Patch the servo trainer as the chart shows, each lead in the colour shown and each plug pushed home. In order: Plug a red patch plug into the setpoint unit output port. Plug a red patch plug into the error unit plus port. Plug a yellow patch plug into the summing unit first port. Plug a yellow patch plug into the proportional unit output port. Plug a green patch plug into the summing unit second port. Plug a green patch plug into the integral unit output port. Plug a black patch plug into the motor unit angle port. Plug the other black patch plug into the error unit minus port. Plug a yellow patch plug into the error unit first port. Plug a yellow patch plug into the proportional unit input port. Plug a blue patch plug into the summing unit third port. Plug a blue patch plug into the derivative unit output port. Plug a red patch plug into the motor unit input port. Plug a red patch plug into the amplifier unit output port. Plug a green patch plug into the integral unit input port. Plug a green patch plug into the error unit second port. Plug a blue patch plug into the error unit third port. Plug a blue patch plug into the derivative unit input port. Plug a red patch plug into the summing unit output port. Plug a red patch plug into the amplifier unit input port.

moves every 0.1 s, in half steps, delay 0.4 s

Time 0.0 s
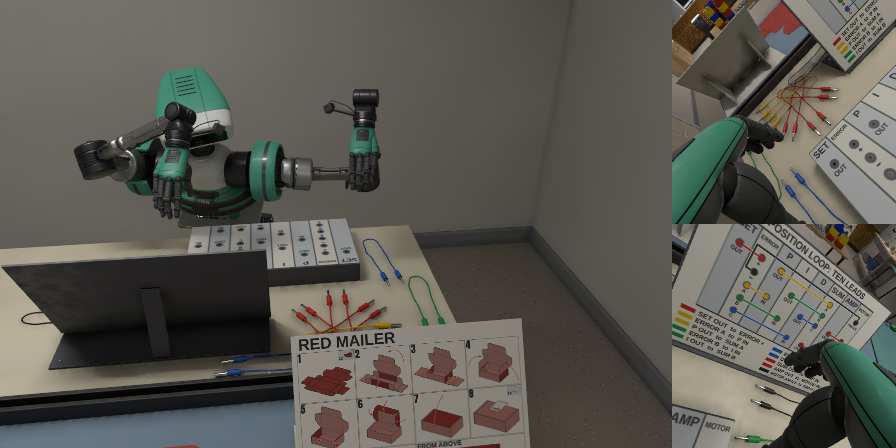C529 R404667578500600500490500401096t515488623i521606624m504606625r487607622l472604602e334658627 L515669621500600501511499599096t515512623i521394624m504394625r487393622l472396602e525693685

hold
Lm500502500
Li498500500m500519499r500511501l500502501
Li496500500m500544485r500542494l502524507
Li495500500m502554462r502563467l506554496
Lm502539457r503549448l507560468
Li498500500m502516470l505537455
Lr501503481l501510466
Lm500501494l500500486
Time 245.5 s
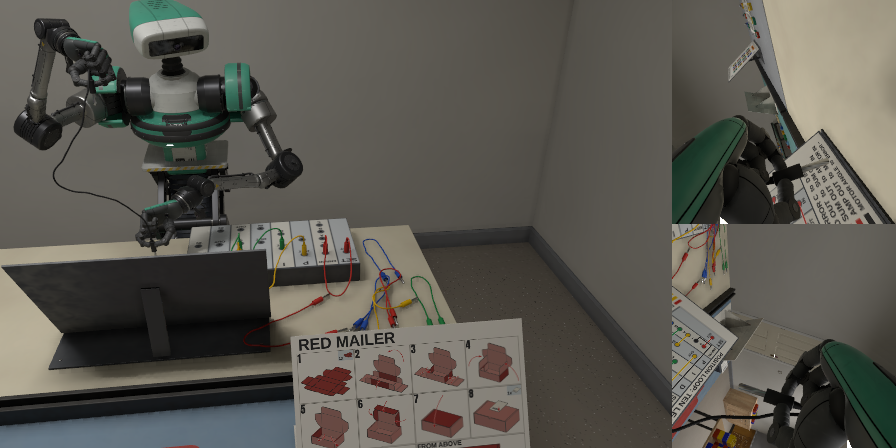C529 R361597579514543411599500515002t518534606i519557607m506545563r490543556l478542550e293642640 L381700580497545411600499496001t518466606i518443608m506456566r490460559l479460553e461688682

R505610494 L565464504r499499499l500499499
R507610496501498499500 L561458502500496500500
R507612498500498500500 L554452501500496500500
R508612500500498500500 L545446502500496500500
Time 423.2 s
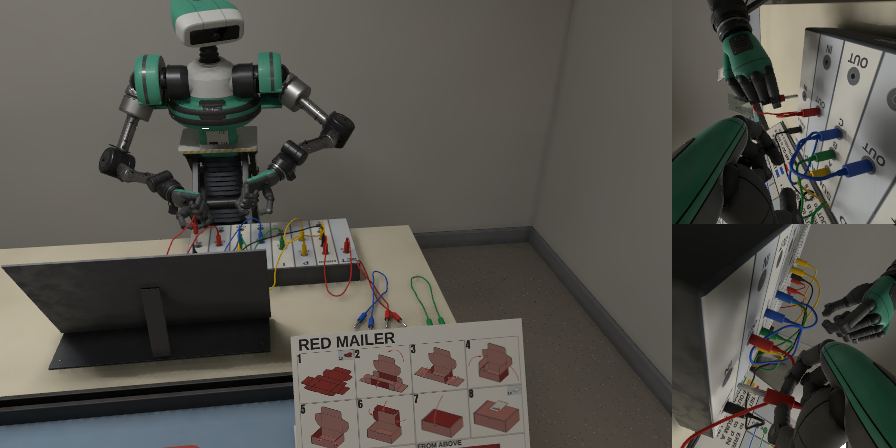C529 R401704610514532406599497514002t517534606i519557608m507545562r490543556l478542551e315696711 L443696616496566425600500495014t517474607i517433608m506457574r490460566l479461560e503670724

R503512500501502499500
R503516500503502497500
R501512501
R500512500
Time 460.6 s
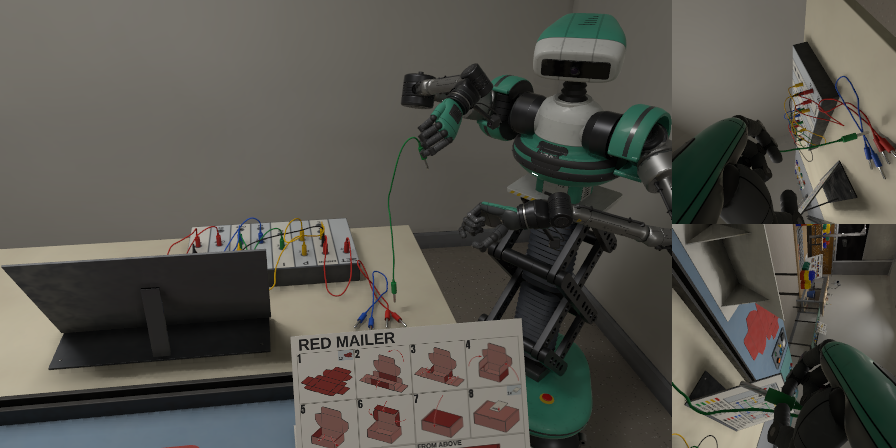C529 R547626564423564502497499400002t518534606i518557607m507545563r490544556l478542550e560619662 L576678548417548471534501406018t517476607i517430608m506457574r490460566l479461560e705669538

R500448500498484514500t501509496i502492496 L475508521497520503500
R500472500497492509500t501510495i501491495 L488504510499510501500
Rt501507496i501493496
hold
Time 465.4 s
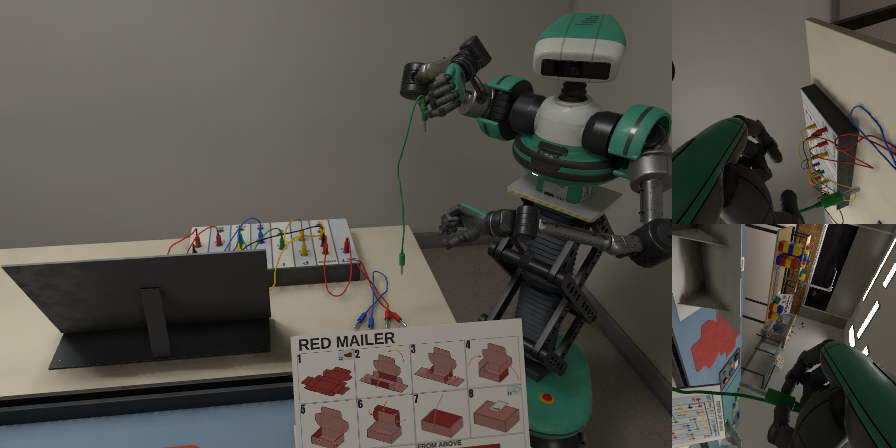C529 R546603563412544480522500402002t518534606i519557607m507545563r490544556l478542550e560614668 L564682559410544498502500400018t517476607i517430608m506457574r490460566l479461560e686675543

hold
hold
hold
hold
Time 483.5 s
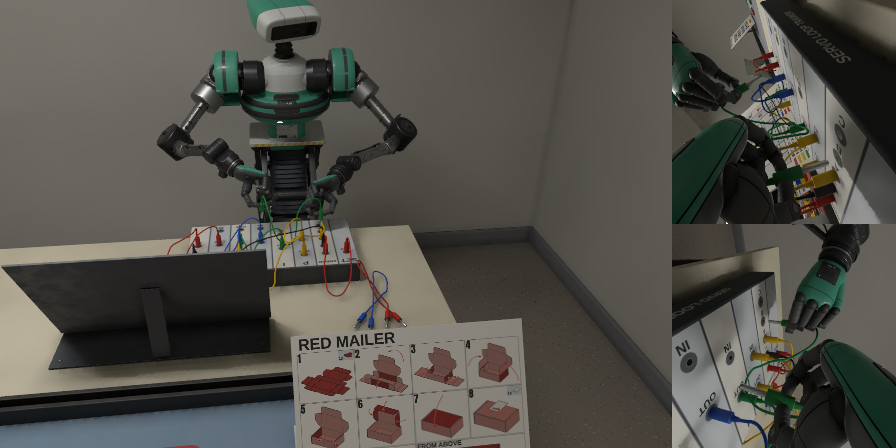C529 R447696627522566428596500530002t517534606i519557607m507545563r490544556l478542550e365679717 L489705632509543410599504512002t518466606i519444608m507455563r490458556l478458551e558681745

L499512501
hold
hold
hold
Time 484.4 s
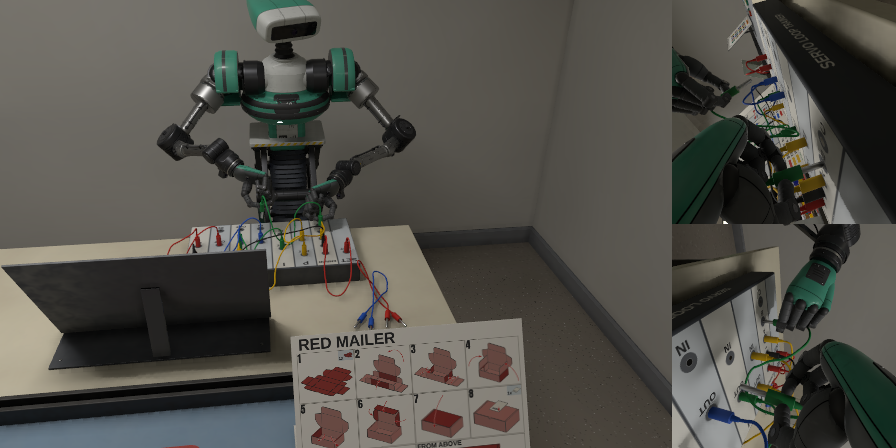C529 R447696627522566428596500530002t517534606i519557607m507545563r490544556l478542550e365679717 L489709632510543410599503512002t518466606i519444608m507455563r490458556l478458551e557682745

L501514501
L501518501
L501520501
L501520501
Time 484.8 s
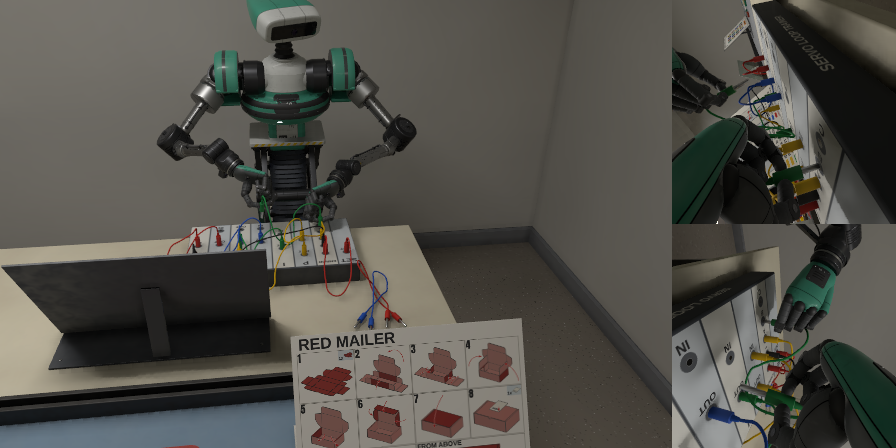C529 R447696627522566428596500530002t517534606i519557607m507545563r490544556l478542550e365679717 L489710632509548413599503512001t517466606i519444608m507455563r490457556l478458551e558681743

L500524503
L501526501
L501530501
L500528500
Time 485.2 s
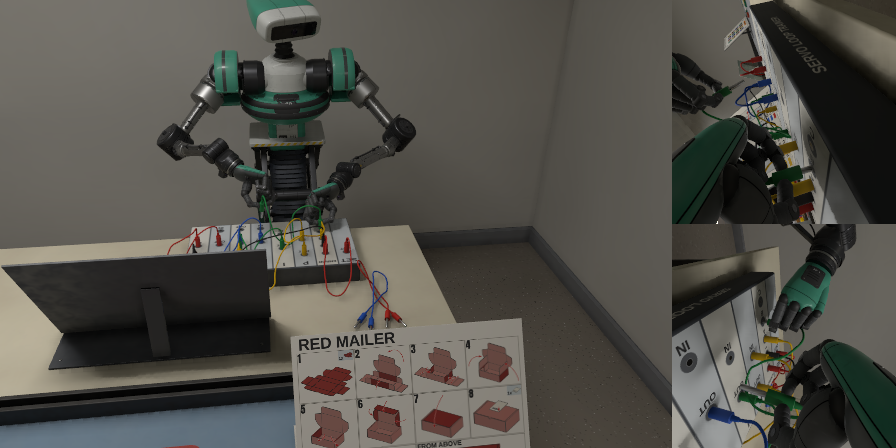C529 R447696627522565428596500530002t517534606i519557607m507545563r490544556l478542550e365679717 L489712632509547412599503512001t517466606i519443608m507455563r490457556l478458551e557681743

L501526501
L500524503
L501524501
L501526501
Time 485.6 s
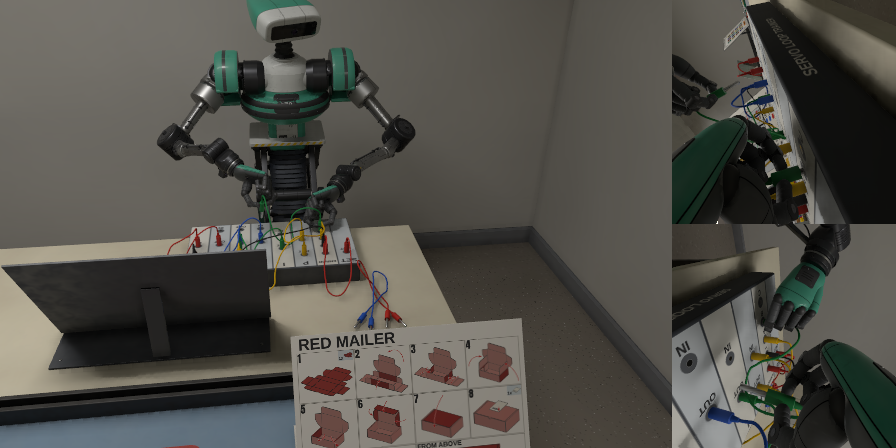C529 R447696627522565428596500530002t517534606i519557607m507545563r490544556l478542550e365679717 L489715632509548412599503512001t516466606i519443608m507455563r490457556l478458551e557682744

hold
L501522501
L501516501
L501508501
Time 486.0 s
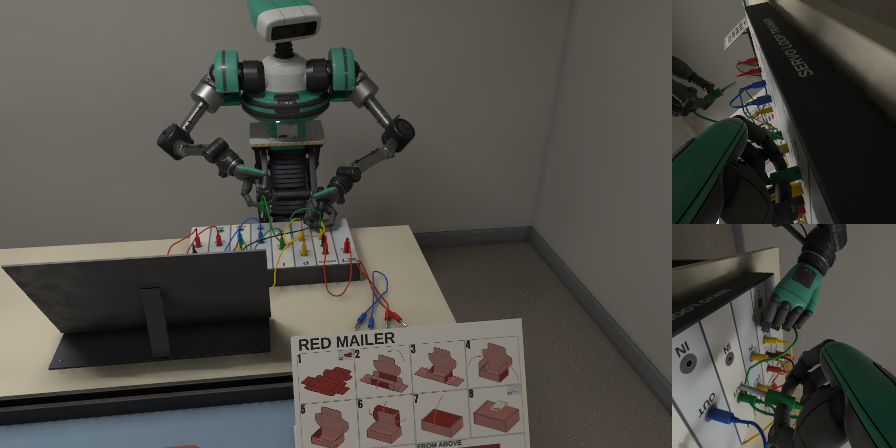C529 R447696627522565428596500530002t517534606i519557607m507545563r490544556l478542550e365679717 L489716632509547412599504512001t515465606i519443608m507455563r490457556l478458551e557682744

L500506503
hold
hold
hold
Lt503489495i502512492m500500502r500501501l501501501
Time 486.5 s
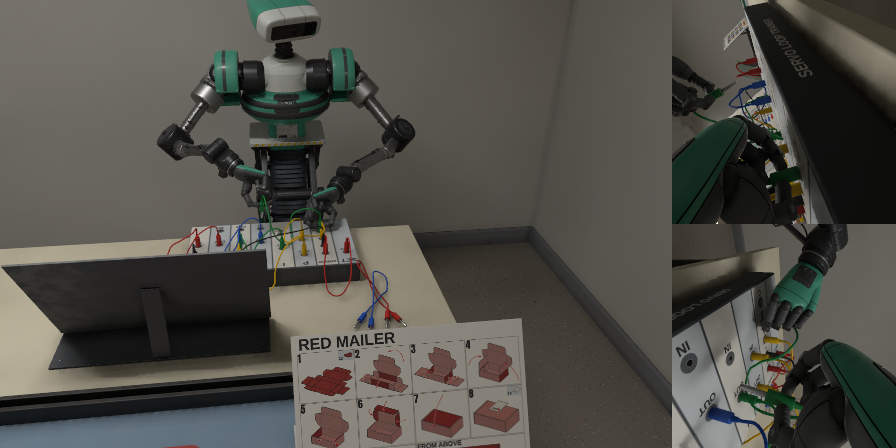C529 R447696627522565428596500530002t517534606i519557607m507545563r490544556l478542550e365679717 L489716632509548413599503512001t516465606i519443608m507455563r490457556l478458551e557682744

Lt502499499i500499497m500501507r500502506l501501504
Lt502505500i499490500m500502508r500501506l500501505
Lt502508501i499489500m500500505r500501504l500501504
L499502499t501509502i498491501m500500505r500500502
Lt500504500i499497500r500500502l500500503
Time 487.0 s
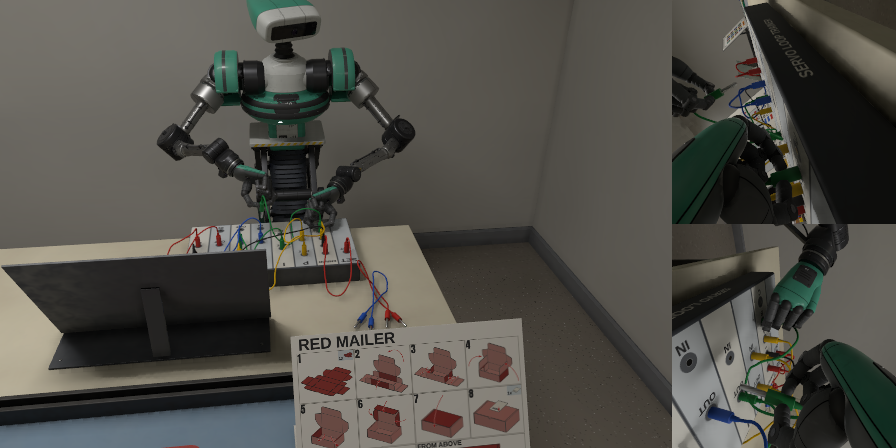C529 R447696627522565428596500530002t517534606i519557607m507545563r490544556l478542550e365679717 L489716632509548413599503512001t516466606i518443608m507456564r490458557l478459552e557682744

Lr500500502l501500503
Li500501500m499499502r500500502l501500503
Lm499499502l501501503
L500500500r500501501
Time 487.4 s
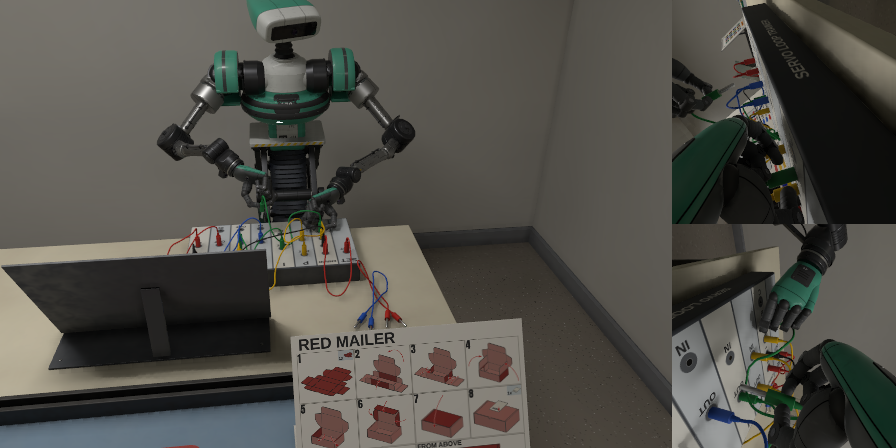C529 R447696627522566428596500530002t517534606i519557607m507545563r490544556l478542550e365679717 L489717632509548413599503512015t518474607i517432608m507457572r490459563l478460557e557682744

L499498507r500501501
L499494516l500500499
L497486527
R501498501 L497480533
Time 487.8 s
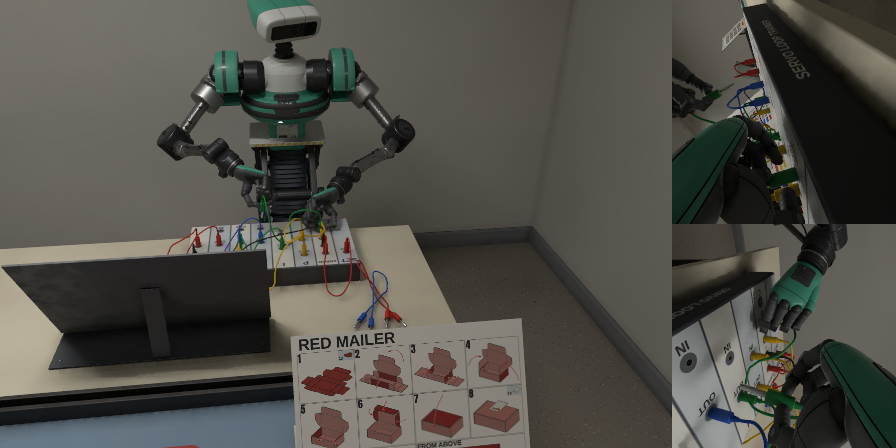C529 R447696627522565428596500530002t517534606i519557607m507545563r490544556l478542550e365679717 L489716633509548413599503512015t518474606i517432608m506456574r490459565l479461561e557682744

R509494503496502499500t500505497i501496498 L498470531503502500500m501500500l500500499
R520490502491504497500 L502456521506504500500
R533488503484508496500 L510438507510510498500
R541490503480512495500 L520428491516514498500e533430468
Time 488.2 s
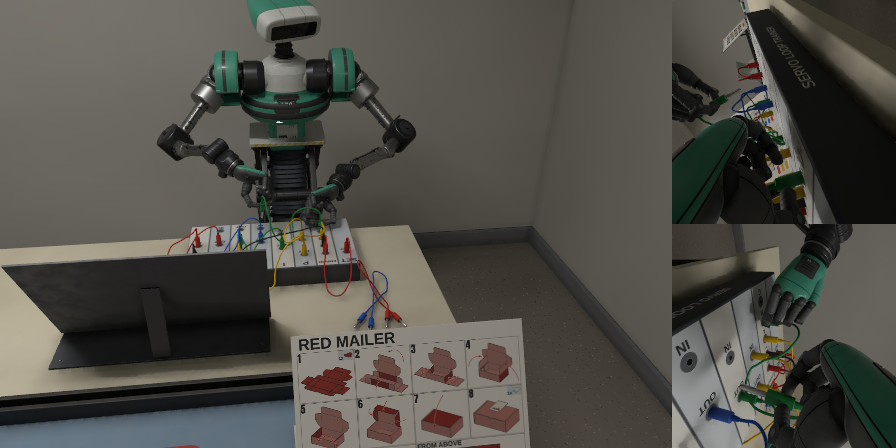C529 R447696627522566428596500530002t517534606i519557607m507545563r490544556l478542550e365679717 L488715637509548413599503512015t518474606i517432608m506456575r490460566l479461560e558683746

R540504505476514494500t500506497i500495498 L540436478521516498500e526428467
R537520505474514492500 L553452470524518498500
R527536503477512492500t501507496i501494497 L550470470520516499500
R516546504479510494500t501505497i501495497 L539488476513512501500
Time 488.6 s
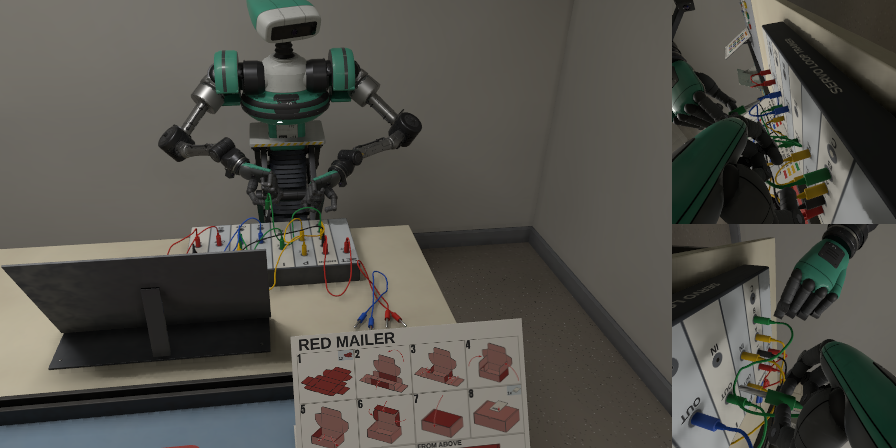C529 R453694627520557420597500524002t517534606i519558608m507545563r490544556l478542550e367681718 L490702640505554416600501506015t517474606i517432608m507456575r490460566l479461560e565674745

R509542503483508495500t501506497i501494497 L521500487
R504532501489506497500t501505498i501495498 L507500496
R500516500 L501500501501500499500
R499506501
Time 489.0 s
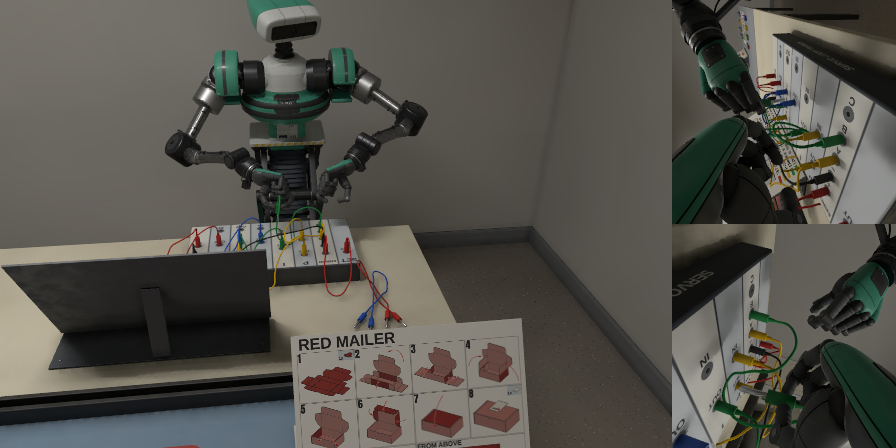C529 R459699627516544412599498517002t517534606i518558608m507545563r490544556l478542550e370687722 L499696635497564423600500496015t517474606i517432608m507456575r490460566l479461560e566666741

hold
hold
R500504500504500498500
R500508500508500497500
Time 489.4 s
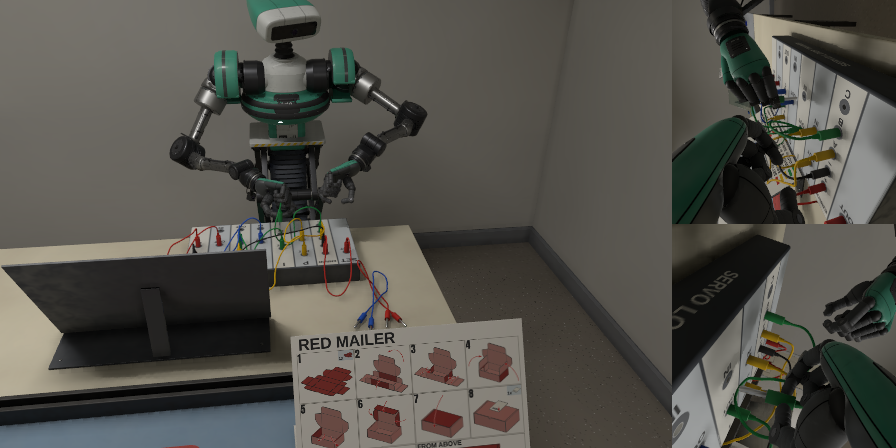C529 R460704628513537408599498513002t517534606i519558608m507545563r490544556l478542550e372692727 L501696634496566425600500494015t517474606i517432608m507456575r490460566l479461560e566665740

R500510500508500497500
R500510500508500497500
R500510500
R500510500
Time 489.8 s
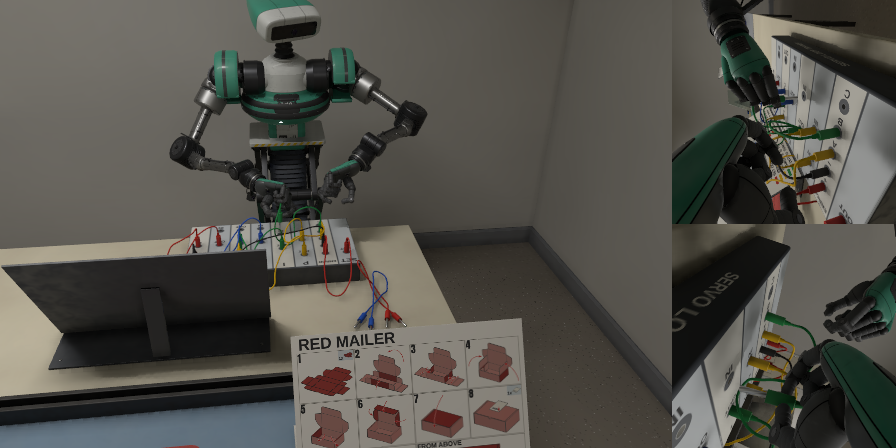C529 R460705628513540409599497513002t517534606i519558608m507545563r490544556l478542550e372692726 L501696634496566425600500495015t517474606i517432608m507456575r490460566l479461560e566665740

R499512501
R499512501
R500508500
hold
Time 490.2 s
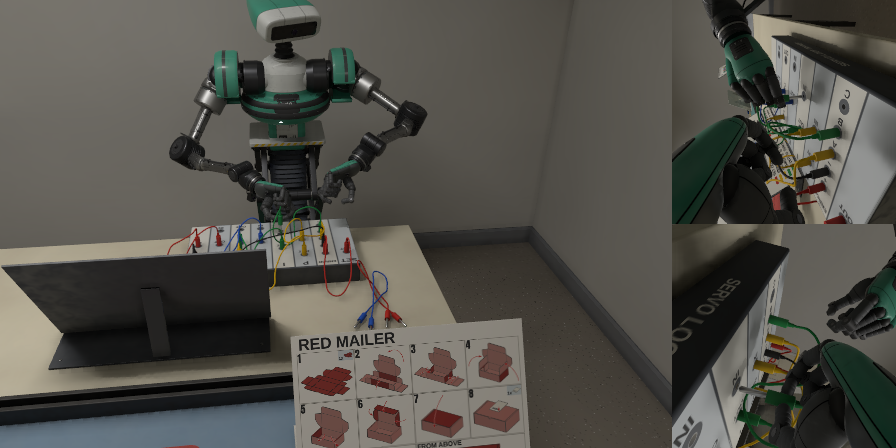C529 R460707628514543411599495513002t517534606i519558608m507545563r490544556l478542550e372692726 L501697634496566425600500495015t517474606i517432608m507456575r490460566l479461560e566665740

hold
hold
R500502500506500500500t501507497i501493496
R500506500508500500500i501492496
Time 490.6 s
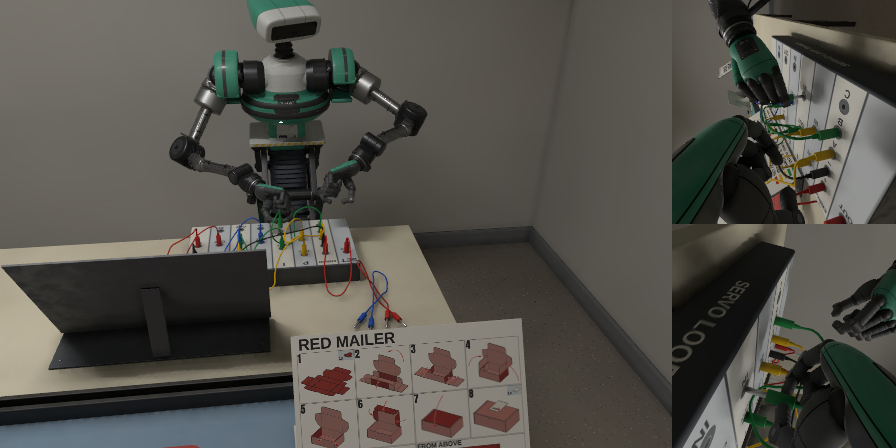C529 R460709628514543411599495513002t517534606i519558608m507545563r490544556l478542550e372692726 L501697634496566425600500495015t517474606i517432608m507456575r490460566l479461560e566665740

R500510500t501508497
R500512500501500501500t501508496
R499514501
R499516501t502510495i502490495
R500518500t502512495i502489494
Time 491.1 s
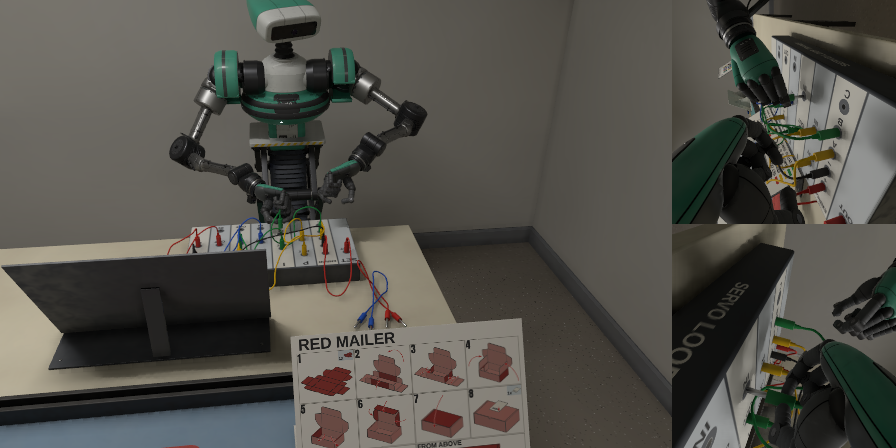C529 R460710628514546412599494513002t517534606i518558608m507545563r490544556l478542550e372692726 L501696634496566425600500495015t517474606i517432608m507456575r490460566l479461560e566665740

R500520500t503514493i503487492
R499522501t503515492i503485491
R497526500t504517491i503484490
R499528499i504483490
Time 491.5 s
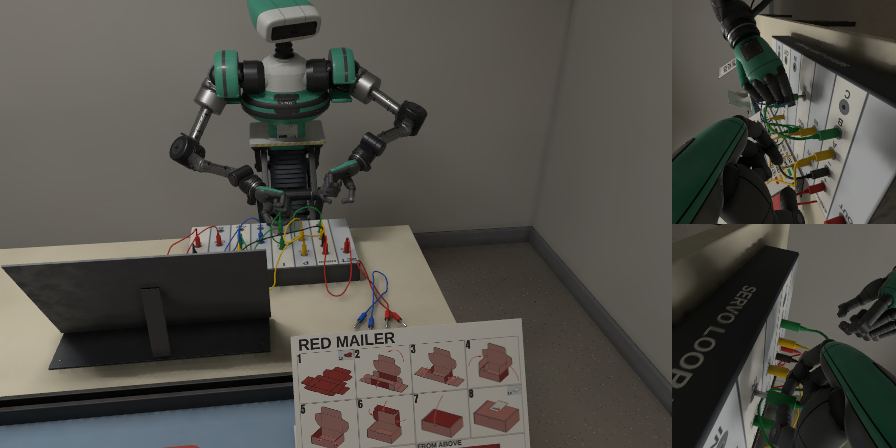C529 R460712628514546412599495513001t516534606i518557608m507545563r490544556l478542550e372692726 L501696634496566425600500495015t517474606i517432608m507456575r490460566l479461560e566665740

R500528500t505517491i503483489
R499524501
R499522501
R499522501
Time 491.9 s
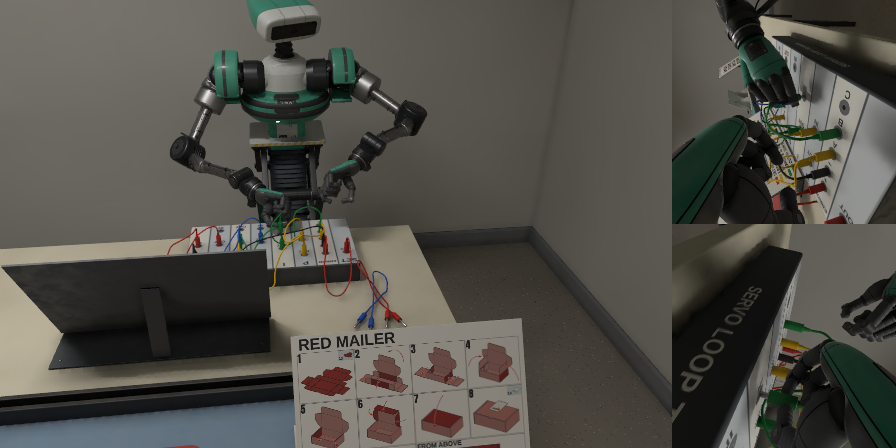C529 R460714628514546412599494513001t515535606i519558608m507545563r490544556l478542550e372692726 L501696634496566425600500495015t517474606i517432608m507456575r490460566l479461560e566665740

R499524501
hold
hold
R499514501
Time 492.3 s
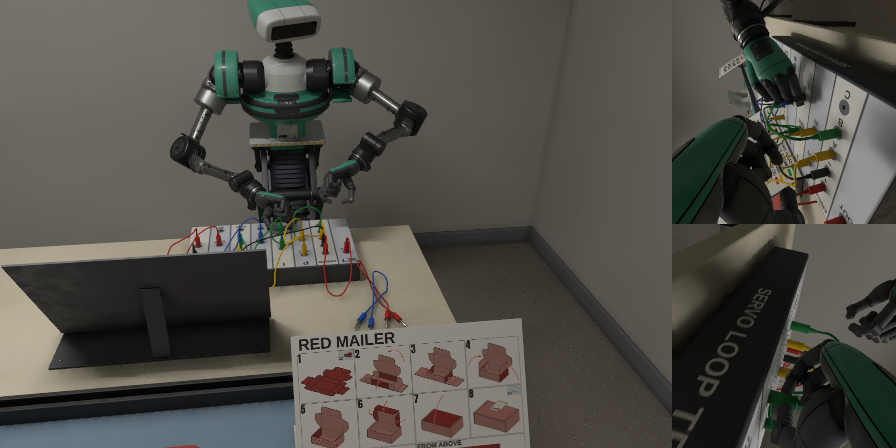C529 R460716628514546412599494513001t515535606i519558608m507545563r490544556l478542550e372692726 L501696634496566425600500495015t517474606i517432608m507456575r490460566l479461560e566665740

R499508501
R499506501 L500500497
hold
hold
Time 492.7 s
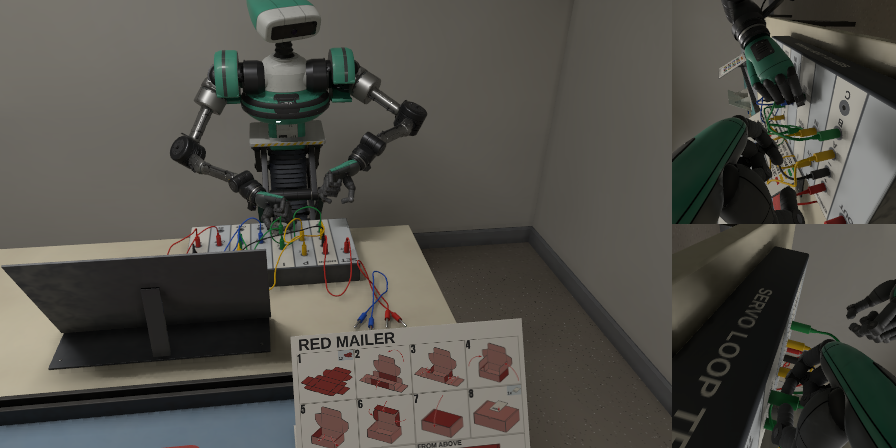C529 R460716628514546412599494513001t515535606i519558608m507545563r490544556l478542550e372692726 L501696634496566425600500495015t517474606i517432608m507456575r490460566l479461560e566665740

hold
Rt502509496i501491495 L501496499503492500500
Rt500500499i500499500 L504490498504484501500
Rt500499500i500501500 L508484500509474503500
R499506501t500498500i500502500 L513482498513466501500
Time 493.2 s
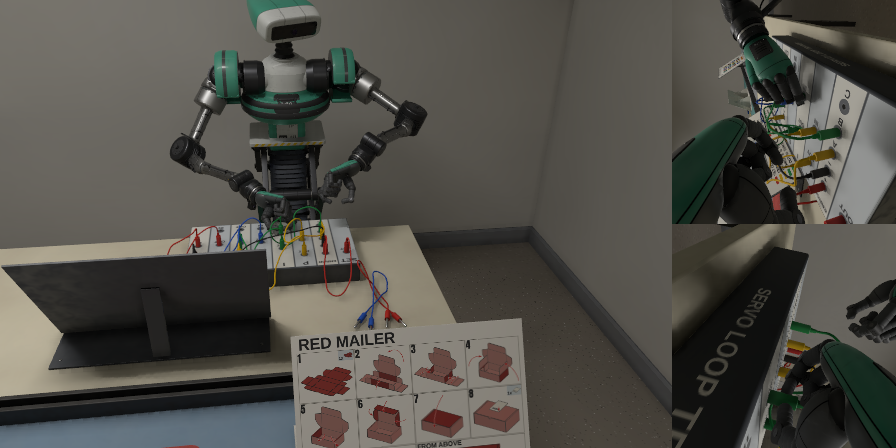C529 R460716628514546412599495513001t515535606i519558608m507545563r490544556l478542550e372692726 L501696634496566425600500495015t517474606i517432608m507456575r490460566l479461560e566665740

R499500507t500497501i500502500 L513480498513464501500
R496492516t500497501i500502499 L513480498511464503500
R497486527t501493501i499508500m500499504r500498504l500499503 L513480498513464504500
R495480534t502495500i499507500m500499506r500499503 L514480500513462504500
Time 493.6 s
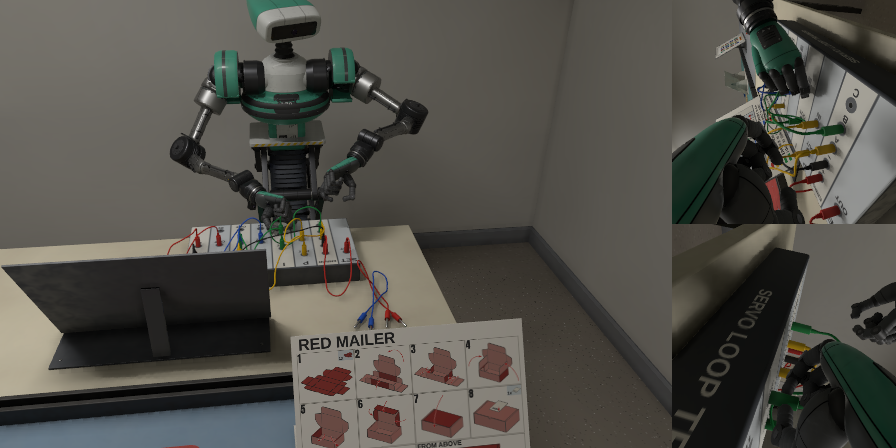C529 R460716628514547413599495513003t515534606i518559608m507545563r490544556l478542550e372692726 L503694634506569428600501509015t517474606i517432608m507456575r490460566l479461560e567664740

R491466530500500503500m500500506r500498506l501498506 L514480500511462505500
R485450522500500506500m500500506r500499504l501499503 L516482498511464505500
R475428509500504508500m500500505r500500504e484490499 L517482497511464505500
R466414501502506507500r500500502l500500502e484484491 L518484498510464507500
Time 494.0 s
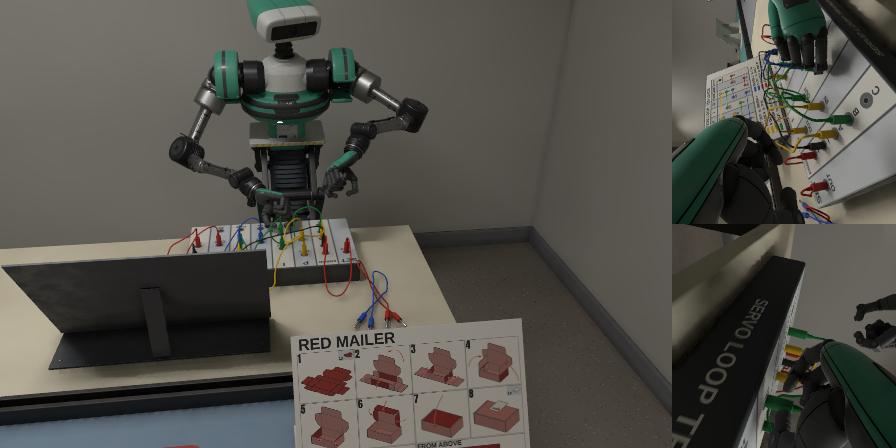C529 R459714633514547413599495513013t516527607i518566608m507544566r490542558l478541553e370693730 L507690634524577440592501538015t517474606i517432608m507456575r490460566l479461560e566662738

R457408496504510504500m500500502r500500502l500500503e484480485 L517484500509464508500
R450410492506514503500t501500500r500500502l500500502 L520484499509464508500
R443416490507516501500r500500502l500500502 L518484498509464508500
R435422491508516500500r500499501 L521484498510464510500
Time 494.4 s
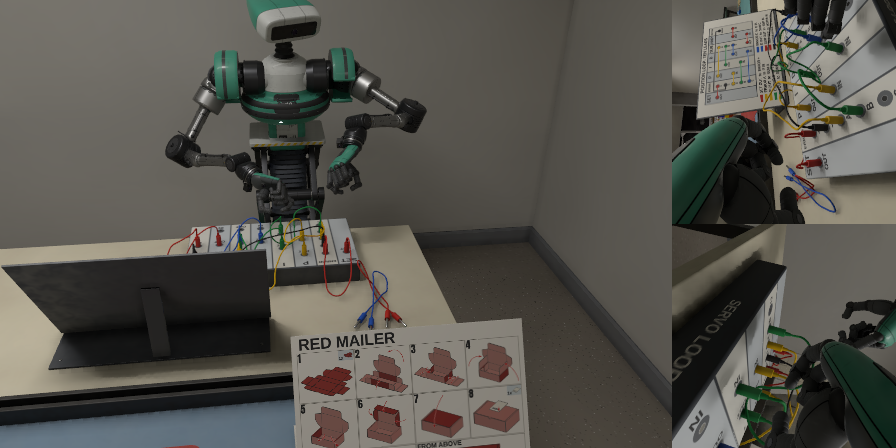C529 R455702636510547412599499511014t517527606i517568608m507544573r490541563l479540556e367692731 L510687634534581453581500559015t517474606i517432608m507456575r490460566l479461560e565661735

R426430488507518498500r500499501 L521486498509462511500
R420438488506518500500 L521486498507464510500
R415448488506518500500 L523486499507464510500
R410456487506518500500 L524486498505464510500e494488489
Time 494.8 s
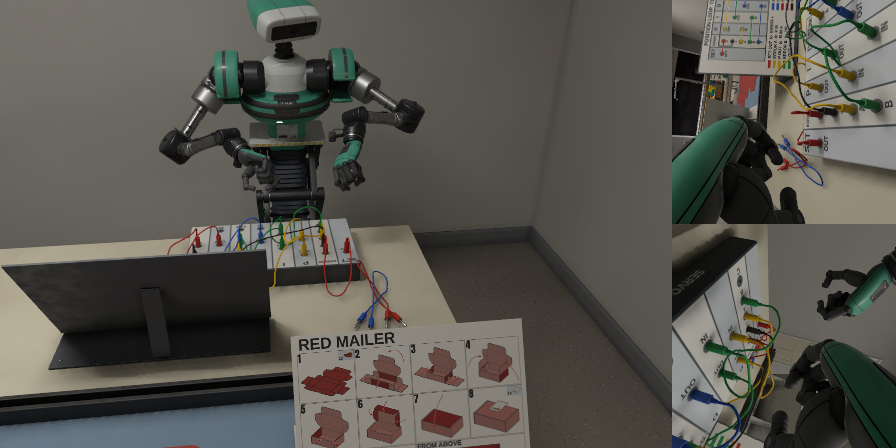C529 R441682634500552414600500500014t517527606i517568608m507544574r490541566l478539559e361686727 L515684634539587470560501580015t517474606i517432608m507456575r490460566l479461560e562660732

R406464486507516498500 L524488498503464511500
R406472486507516498500 L525488499503464511500
R423480488506514500500e478482512 L524488498503464511500
R445488492504510501500 L527488498503464511500
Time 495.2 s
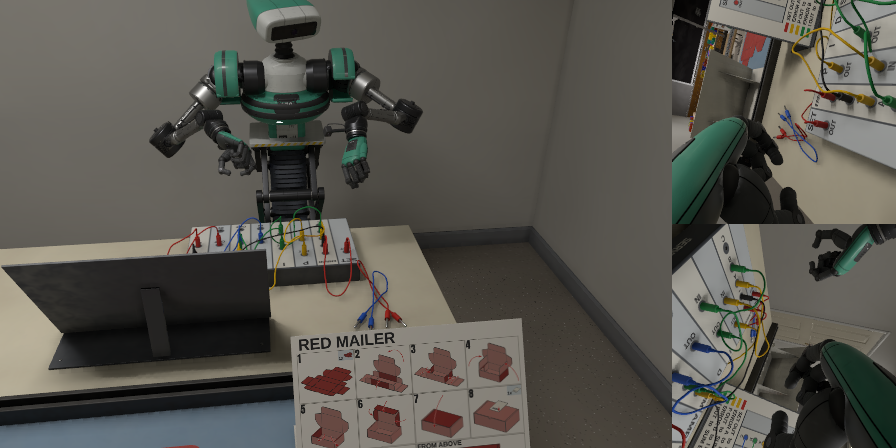C529 R425672631490555417599500488014t517527606i517568608m507544574r490540566l478539560e356680727 L520681634538591484539500592015t517474606i517432608m507456575r490460566l479461560e560659730

R469496495 L527490498502464513500
R490498499 L528490499500464514500
L528490499499464513500
L530492498500464511500
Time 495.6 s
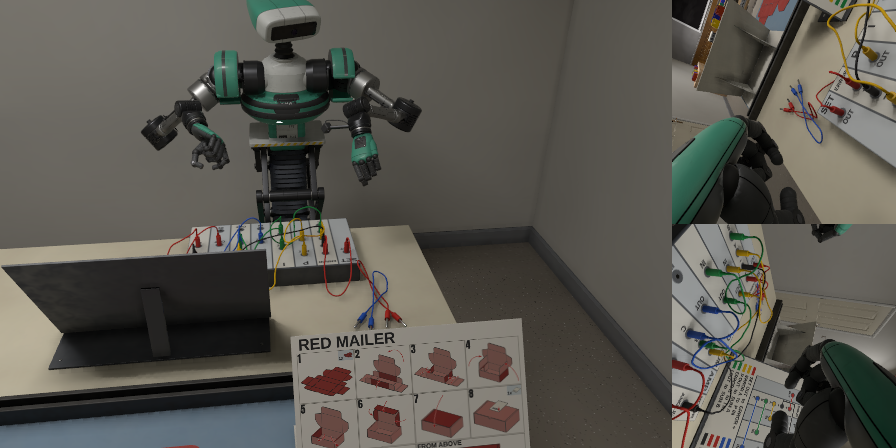C529 R407666629482558421598499478014t517527606i517568608m507544574r490540566l478539560e349675730 L525679634533594495513501599015t517474606i517432608m507456575r490460566l479461560e559658728

L530492498497464511500
L531490496497464511500
L531492499497464511500
L532492498496464510500
